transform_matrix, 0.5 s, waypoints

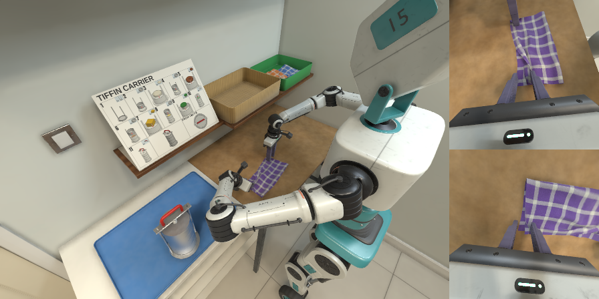R 478 -128 16, 0 0 -100, -12 99 0, 36. L 446 110 21, 7 -64 -77, -99 -11 0, 35. Base. Camera 30 641 900, 54 -49 -69, -70 -71 -5
right matrix: -0.992 -0.123 -0.002 0.478 -0.123 0.992 -0.001 -0.128 0.003 -0.001 -1.000 0.016; gripper: 0.036
left matrix: 0.084 -0.994 0.069 0.446 -0.761 -0.109 -0.639 0.110 0.643 0.002 -0.766 0.021; gripper: 0.035
base: 0.000 0.000 0.000

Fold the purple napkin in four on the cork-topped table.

right matrix: -0.992 -0.123 0.003 0.480 -0.123 0.992 0.001 -0.136 -0.003 0.001 -1.000 0.017; gripper: 0.043
left matrix: 0.084 -0.994 0.070 0.456 -0.762 -0.109 -0.639 0.111 0.643 0.000 -0.766 0.022; gripper: 0.043
